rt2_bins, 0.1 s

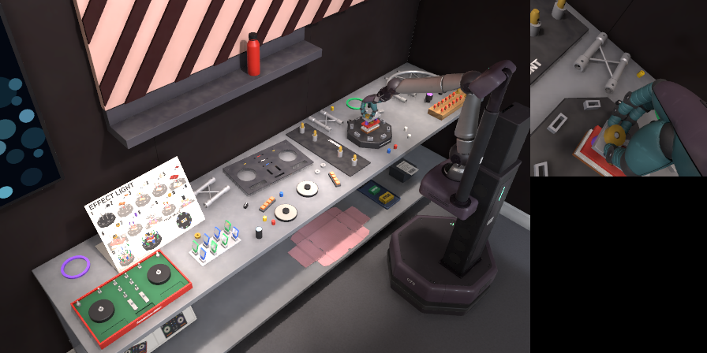R 540 92 139, -1 0 -100, 100 7 -1, 17, tips 14 31 124, 24 64 124, 6 63 125, -10 42 56, -22 41 51. Base. Camera -721 1803 1588, 57 -48 -67, -64 -77 -1

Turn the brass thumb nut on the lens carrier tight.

0 128 128 129 129 128 102 249 128 128 128 128 128 128 128 128 128 128 128 128 128 128 128 128 128 128
